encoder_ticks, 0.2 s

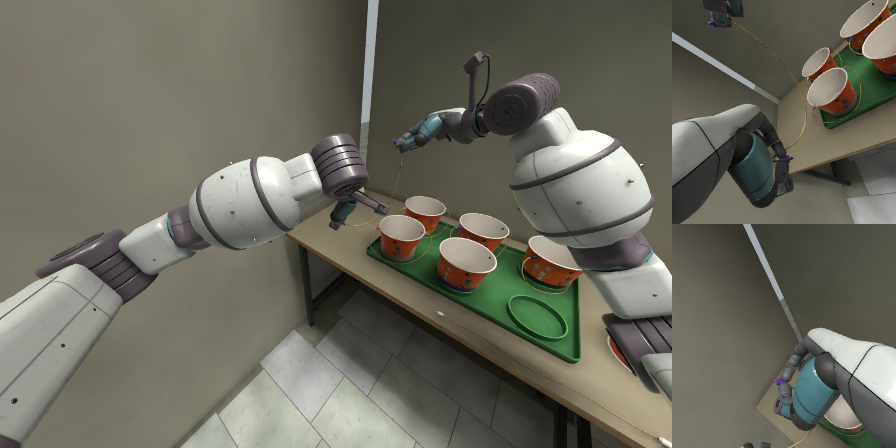R joints 83 41 -25 109 60 -75 81, 807 -155 1245, 21 79 -57, 95 -30 -8, 0, tips 26 44 133, 28 68 135, 9 56 79. L joints 99 27 -66 114 36 -99 42, 731 -7 1069, 20 28 -94, -92 38 -8, 0, tips 24 -43 133, 28 -68 135, 9 -56 79. Torso joints 442. Base. Head 0 35. Camera 223 0 1415, 82 0 -57, 0 -100 0
2988,2516,1764,3286,2734,1190,2973,0,26,44,133,28,68,135,9,56,79,3179,2358,1300,3347,2462,927,2523,0,24,-43,133,28,-68,135,9,-56,79,442,0,0,2048,2049,2446

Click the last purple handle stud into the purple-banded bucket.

2973,2544,1722,3322,2749,1154,2903,1,26,52,129,29,61,132,9,55,80,3131,2407,1371,3336,2520,961,2571,0,25,-52,129,28,-61,131,9,-56,79,443,0,0,2048,2049,2446
